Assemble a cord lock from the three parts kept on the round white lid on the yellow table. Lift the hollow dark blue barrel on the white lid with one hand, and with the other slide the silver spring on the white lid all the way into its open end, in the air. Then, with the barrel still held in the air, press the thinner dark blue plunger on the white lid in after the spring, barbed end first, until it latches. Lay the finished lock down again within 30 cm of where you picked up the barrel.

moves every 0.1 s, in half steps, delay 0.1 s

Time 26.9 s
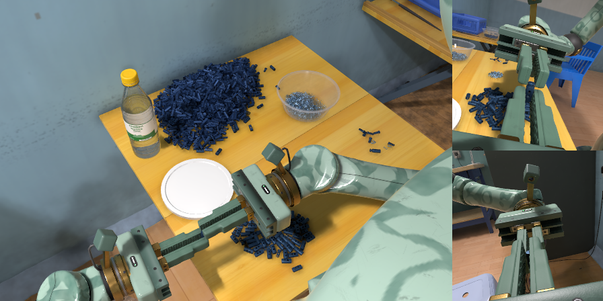C550 R485638331412509454453496588006e605640343 L485645332588501547547500412008e443623237

R500492497500500497500
R500490497
hold
hold
hold
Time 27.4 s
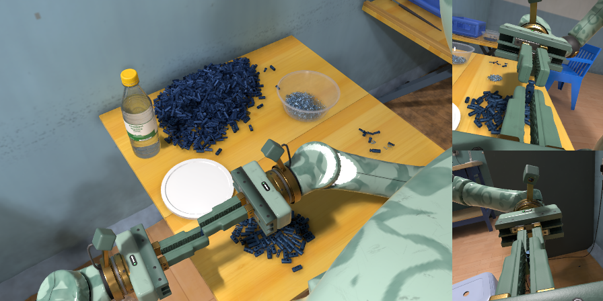C550 R485637331412510454453496588006e605639344 L486645332588500547547500412008e443624237

R500500497
R500502497500500500523
hold
hold
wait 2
R504498502 L498500497
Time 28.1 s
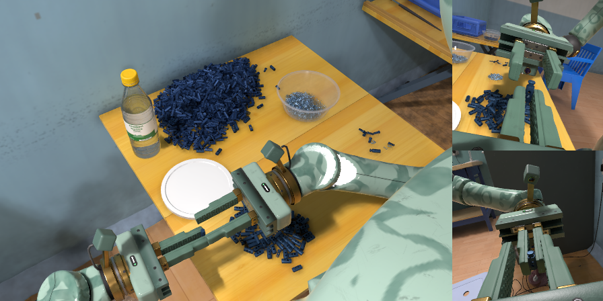C550 R485638330412510454453496588029e605639344 L485645332588500547547500412008e443624237

R512498506 L493500495e506504498
R526494513 L491500495e509506498
R540492519 L490502497501504504500e505506503
R551490526 L491504507503510513500e502510519
R555490528 L494510518506514521500e500510536
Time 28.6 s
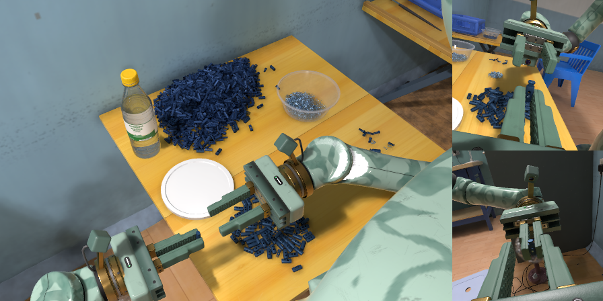C550 R493636335412511454454496588029e612638346 L483646331590503544544503410008e444625238

R556488529 L496512524508518527500e493504549
R558488528 L494514525508522529500e486496557
R558490528 L493516526508522532500
R555490528 L492514529509522534500
R547490524 L494514528509522534500
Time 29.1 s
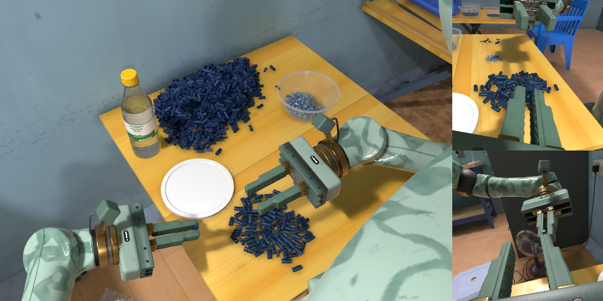C550 R508634343412510454454496588029e626634348 L481650338593526527523519404008e441624252

R538492519 L494514528508522532500
R523496510 L494514528509522531500
R511498504 L493516526510522533500
L493516526509522534500
L493514526509522534500
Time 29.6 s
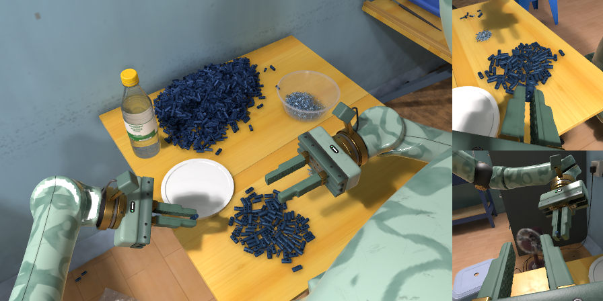C550 R513633346412510454453496588029e631632348 L480654346585551511495529404008e440621267

L492514529509522531500
L492514529509522531500
L494514528508520532500
L495514527509520534500
L494514528510522533500
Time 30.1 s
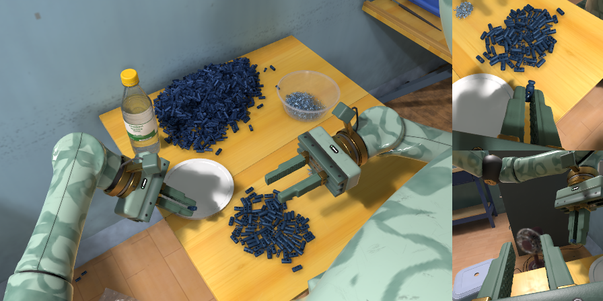C550 R513633346412510454453496588029e631632348 L478658353568573500467530410008e441617281

L494514528509522531500
L494514528509522531500
L493514526510522533500
L494512528510522533500
L494514528508522532500
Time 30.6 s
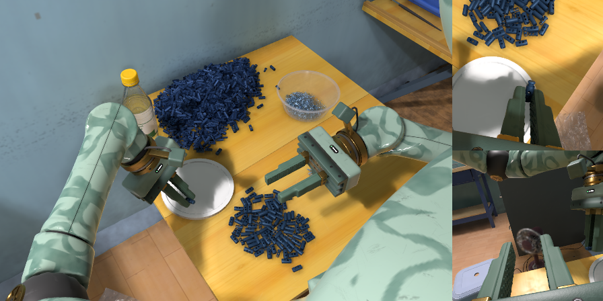C550 R513633346412510454453496588029e631632348 L476662361543590495442524422008e445614291

L494514528508522532500
L494514528510522533500
L494514528510522533500
L494514528509522531500
L494516525509520528500
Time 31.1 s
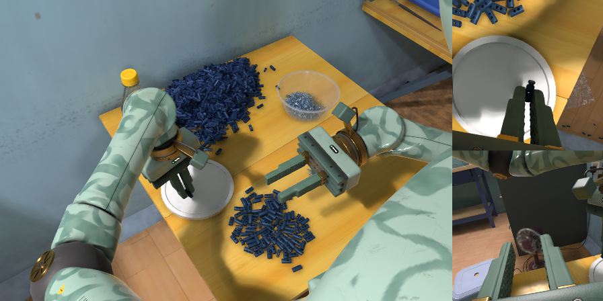C550 R513633346412510454453496588029e631632348 L474667369514599496422509438008e451613300

L495522519507518525500
L497524512505512516500
L499526508505506509500
L500522503
L500516500
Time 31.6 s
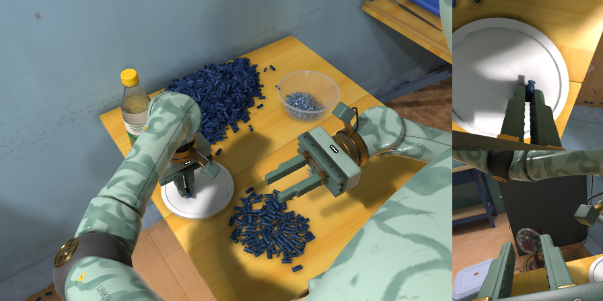C550 R513633346412510454453496588029e631632348 L473673372500600500416500446008e455614302

L502510499500500500500
L502504499
hold
hold
L500500500500500500522
hold
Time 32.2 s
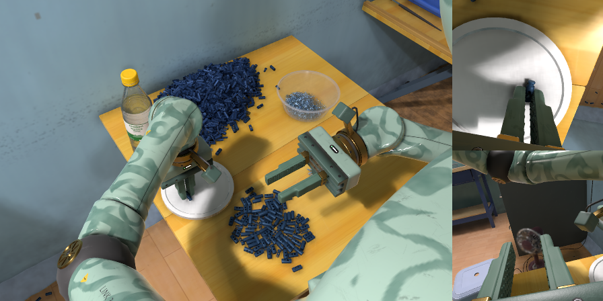C550 R513633346412510454453496588029e631632348 L473674372500600500416500446008e456615302

hold
hold
L502494499
L502484499
L500464500
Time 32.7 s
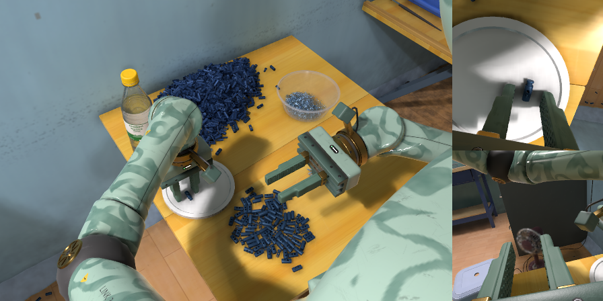C550 R513633346412510454453496588029e631632348 L474674372500600500416500446030e455614302

L497440500
L499430498
L500434500e489478509
L500452500
L500476500
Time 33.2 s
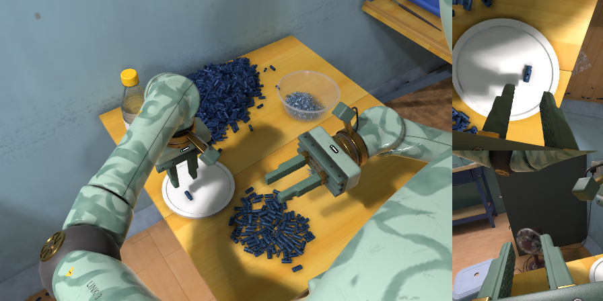C550 R513633346412510454453496588029e631632348 L473659372500600500416500446030e452609303

hold
hold
L502498499
hold
hold
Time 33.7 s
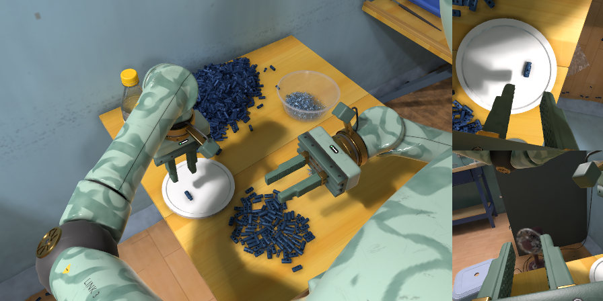C550 R513633346412510454453496588029e631632348 L473657372500600500416500446030e451609303

hold
hold
hold
hold
hold
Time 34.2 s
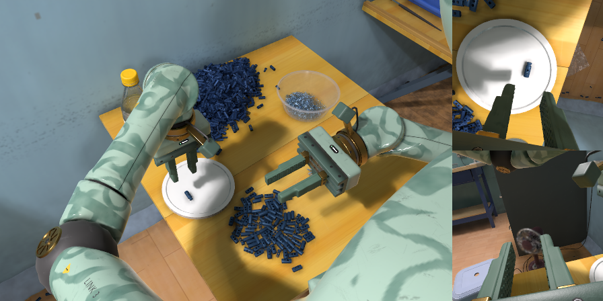C550 R513633346412510454453496588029e631632348 L473657372500600500416500446030e451609303

done
